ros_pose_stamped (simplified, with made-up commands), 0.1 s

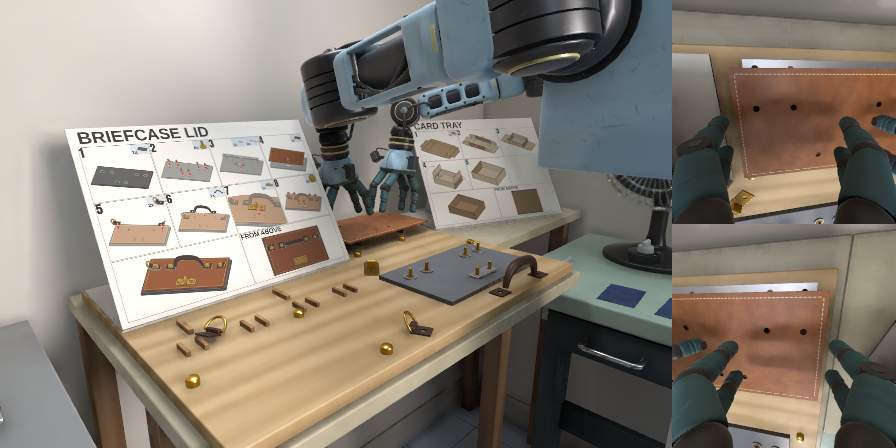R 578 -157 74, 0 17 -98, -1 -98 -17, 94, tips 18 -55 131, 19 55 131, -19 55 131, -19 -55 131. L 579 5 74, 0 -14 -99, -1 -99 14, 112, tips 19 66 131, 19 -66 131, -19 -66 131, -19 66 131. Base. Camera -135 660 314, 72 -64 -26, -67 -75 -1
right_pose: {position: {x: 0.5780, y: -0.1574, z: 0.0738}, orientation: {x: -0.996, y: 0.003, z: -0.002, w: 0.087}}
right_gripper: {position: 0.0940}
right_thumb: {thumb_x: 0.0185, thumb_y: -0.0552, thumb_z: 0.1309}
right_index: {index_x: 0.0186, index_y: 0.0549, index_z: 0.1313}
right_middle: {middle_x: -0.0186, middle_y: 0.0548, middle_z: 0.1312}
right_ring: {ring_x: -0.0186, ring_y: -0.0551, ring_z: 0.1311}
left_pose: {position: {x: 0.5788, y: 0.0055, z: 0.0736}, orientation: {x: 0.997, y: -0.003, z: 0.002, w: 0.072}}
left_gripper: {position: 0.1117}
left_thumb: {thumb_x: 0.0186, thumb_y: 0.0658, thumb_z: 0.1314}
left_index: {index_x: 0.0186, index_y: -0.0656, index_z: 0.1311}
left_middle: {middle_x: -0.0186, middle_y: -0.0659, middle_z: 0.1312}
left_ring: {ring_x: -0.0186, ring_y: 0.0658, ring_z: 0.1309}
base: {forward: 0.0000, left: 0.0000, turn_left: 0.000}

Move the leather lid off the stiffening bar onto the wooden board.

right_pose: {position: {x: 0.5769, y: -0.1584, z: 0.0623}, orientation: {x: -0.996, y: 0.002, z: -0.002, w: 0.087}}
right_thumb: {thumb_x: 0.0185, thumb_y: -0.0559, thumb_z: 0.1309}
right_index: {index_x: 0.0186, index_y: 0.0554, index_z: 0.1313}
right_middle: {middle_x: -0.0186, middle_y: 0.0552, middle_z: 0.1312}
right_ring: {ring_x: -0.0186, ring_y: -0.0549, ring_z: 0.1315}
left_pose: {position: {x: 0.5765, y: 0.0056, z: 0.0628}, orientation: {x: 0.997, y: -0.001, z: 0.003, w: 0.073}}
left_thumb: {thumb_x: 0.0186, thumb_y: 0.0660, thumb_z: 0.1313}
left_index: {index_x: 0.0186, index_y: -0.0659, index_z: 0.1310}
